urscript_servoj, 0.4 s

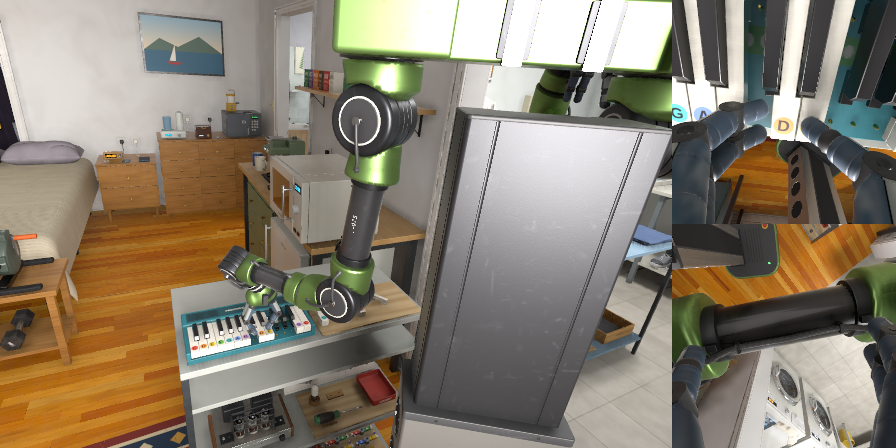R joints -5 77 128 -3 115 2, 274 -199 1612, 0 0 -100, 100 0 0, 126, tips 0 -75 146, 12 74 147, -12 74 147. L joints 65 -1 90 34 -107 64, 276 508 909, -1 3 -100, 57 -82 -3, 26, tips 0 22 145, 12 -21 147, -12 -21 146. Torso joints 815. Base. Camera -619 191 1641, 92 12 -38, 15 -99 6
servoj([-0.0788, 1.3426, 2.2396, -0.0565, 2.0042, 0.0362]) # right
rq_move(0) # right
set_thumb([0.000, -0.075, 0.146]) # right
set_index([0.012, 0.074, 0.147]) # right
set_middle([-0.012, 0.074, 0.147]) # right
servoj([1.1366, -0.0172, 1.5634, 0.5936, -1.8656, 1.1177]) # left
rq_move(202) # left
set_thumb([0.000, 0.022, 0.145]) # left
set_index([0.012, -0.021, 0.147]) # left
set_middle([-0.012, -0.021, 0.146]) # left
set_torso([0.815])
set_base([0.000, 0.000, 0.0000])

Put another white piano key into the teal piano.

servoj([1.1258, 0.0340, 1.5159, 0.5985, -1.9283, 1.1657]) # left
rq_move(215) # left
set_thumb([0.000, 0.020, 0.145]) # left
set_index([0.012, -0.016, 0.147]) # left
set_middle([-0.012, -0.016, 0.146]) # left
set_base([0.000, 0.000, -0.0002])
